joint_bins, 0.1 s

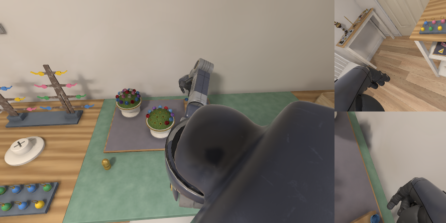R joints 66 55 12 51 13 -75 -57, 345 -764 91, -9 -17 -98, 93 -38 -2, 17, tips 15 25 124, 15 69 126, 6 43 74, -10 40 66, -21 39 59. L joints 83 72 -46 100 73 -98 3, 422 442 295, 0 0 -100, -100 0 0, 96, tips 15 12 123, 21 -106 124, 4 -106 125, -13 -107 122, -28 -104 102. Torso joints 532. Base. Head -60 43. Camera 73 -73 638, 36 -63 -68, -87 -50 0

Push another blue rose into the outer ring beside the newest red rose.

129 129 130 124 130 129 126 44 128 128 128 128 128 128 128 128 128 128 128 128 128 128 128 128 128 128 128 128 128 128 255 128 128 128 128 128 128 128 128 128 128 128 128 128 128 128 128 128 128 128 128 128
